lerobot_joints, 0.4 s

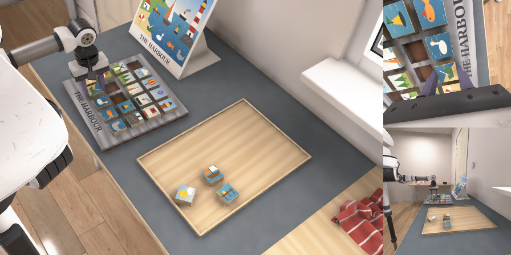R joints -101 82 91 112 98 92 93, 566 327 41, 0 1 -100, -97 24 0, 44. Torso joints 587. Base. Camera 100 -552 982, 47 44 -76, 71 -71 3
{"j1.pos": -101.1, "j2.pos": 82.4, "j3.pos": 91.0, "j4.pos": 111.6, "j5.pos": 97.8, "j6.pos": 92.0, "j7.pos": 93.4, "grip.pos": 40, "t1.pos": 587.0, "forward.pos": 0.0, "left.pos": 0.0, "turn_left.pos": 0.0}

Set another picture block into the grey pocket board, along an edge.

{"j1.pos": -101.0, "j2.pos": 82.1, "j3.pos": 91.6, "j4.pos": 111.5, "j5.pos": 98.3, "j6.pos": 91.6, "j7.pos": 93.4, "grip.pos": 54, "t1.pos": 587.0, "forward.pos": 0.0, "left.pos": 0.0, "turn_left.pos": 0.0}
